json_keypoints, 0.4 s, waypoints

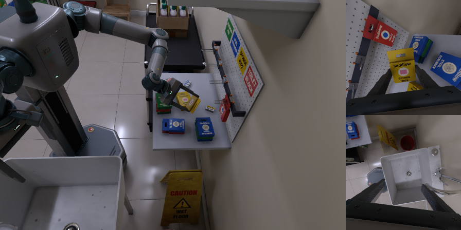R 387 -463 406, 0 0 -100, 0 -100 0, 128. L 738 127 144, 77 28 -58, -30 -64 -71, 78. Base. Camera 803 -638 974, -13 61 -78, 96 28 7
{"right": {"points": [387.1, -463.0, 525.8, 387.0, -388.7, 405.9, 386.9, -536.7, 405.6]}, "left": {"points": [645.3, 93.8, 212.9, 722.9, 95.9, 109.0, 752.3, 158.5, 178.5]}, "base": [0.0, 0.0, 0.000]}

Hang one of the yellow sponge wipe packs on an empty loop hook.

{"right": {"points": [387.1, -463.3, 525.6, 387.0, -389.0, 405.8, 386.9, -537.0, 405.4]}, "left": {"points": [649.9, 119.8, 219.3, 763.6, 113.5, 158.5, 745.5, 201.6, 190.1]}}
